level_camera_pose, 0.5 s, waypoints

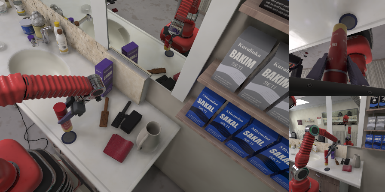R -283 817 456, -61 77 -18, 29 0 -96, 53. Camera 1853, 13 78 61, 99 -17 0
R429704364439577482529500404053

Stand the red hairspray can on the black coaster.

R431711356440577477536500407043
